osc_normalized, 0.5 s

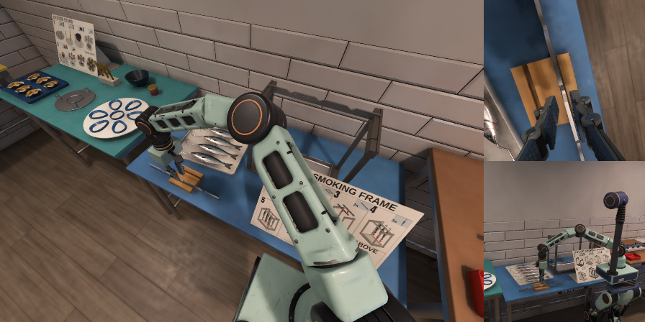R 244 595 90, 0 0 -100, -100 1 0, 20. Base. Head 27 53. Camera -14 170 730, 54 27 -79, 45 -89 0

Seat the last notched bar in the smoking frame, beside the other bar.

[-0.003, 0.003, -0.044, -0.009, 0.001, -0.001, 0.71, 0.000, 0.000, 0.000, 0.000, 0.000]
